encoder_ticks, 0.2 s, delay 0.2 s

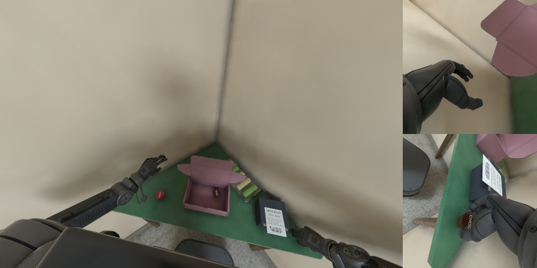R joints 6 81 -72 100 -34 -3 60, 264 -401 35, 12 -27 -96, 52 84 -17, 37, tips 13 14 104, 20 63 105, 5 64 105, -8 34 53, -18 33 48. L joints -22 55 -21 105 47 25 -15, 430 270 182, 74 -23 -64, -53 39 -75, 50, tips 13 -8 104, 20 -70 105, 6 -71 105, -8 -34 55, -18 -33 50. Torso joints 880. Base. Camera 130 14 770, 67 13 -73, 19 -98 0
2111,2964,1226,3186,1662,2017,2736,37,13,14,104,20,63,105,5,64,105,-8,34,53,-18,33,48,1793,2672,1814,3239,2578,2330,1876,50,13,-8,104,20,-70,105,6,-71,105,-8,-34,55,-18,-33,50,880,0,0,2048

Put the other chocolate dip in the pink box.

2121,3085,1200,3390,1666,1900,2758,22,13,18,104,20,61,105,5,60,105,-8,34,51,-18,33,46,1793,2673,1814,3239,2578,2331,1877,50,13,-8,104,20,-70,105,6,-71,105,-9,-34,55,-17,-33,49,880,0,0,2048
